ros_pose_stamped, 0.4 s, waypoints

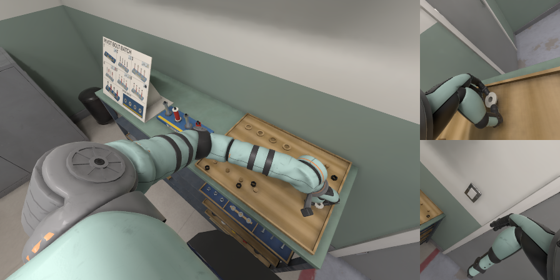R 405 -352 507, 0 0 -100, 100 0 0, 81, tips 13 -10 103, 18 89 104, 3 90 105. L 438 -67 14, 0 0 -100, -61 79 0, 12, tips 14 -21 90, 14 -56 91, 5 -35 56. Base. Head 40 47. Camera 99 50 582, 45 44 -77, 64 -76 -6
right_pose: {position: {x: 0.4055, y: -0.3525, z: 0.5068}, orientation: {x: -0.707, y: -0.707, z: 0.000, w: 0.002}}
right_gripper: {position: 0.0806}
right_thumb: {thumb_x: 0.0126, thumb_y: -0.0104, thumb_z: 0.1033}
right_index: {index_x: 0.0178, index_y: 0.0890, index_z: 0.1043}
right_middle: {middle_x: 0.0034, middle_y: 0.0896, middle_z: 0.1053}
left_pose: {position: {x: 0.4376, y: -0.0667, z: 0.0140}, orientation: {x: 0.324, y: -0.946, z: 0.000, w: 0.001}}
left_gripper: {position: 0.0122}
left_thumb: {thumb_x: 0.0145, thumb_y: -0.0209, thumb_z: 0.0900}
left_index: {index_x: 0.0144, index_y: -0.0561, index_z: 0.0914}
left_middle: {middle_x: 0.0054, middle_y: -0.0353, middle_z: 0.0562}
base: {forward: 0.0000, left: 0.0000, turn_left: 0.000}
head: {pan: 0.701, tilt: 0.819}

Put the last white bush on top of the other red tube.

right_pose: {position: {x: 0.4055, y: -0.3523, z: 0.5069}, orientation: {x: -0.707, y: -0.707, z: 0.000, w: 0.002}}
left_pose: {position: {x: 0.4355, y: 0.0627, z: 0.0853}, orientation: {x: 0.324, y: -0.946, z: 0.000, w: 0.001}}
left_gripper: {position: 0.0102}
left_thumb: {thumb_x: 0.0144, thumb_y: -0.0219, thumb_z: 0.0894}
left_index: {index_x: 0.0154, index_y: -0.0528, index_z: 0.0906}
base: {forward: 0.0001, left: -0.0002, turn_left: 0.000}
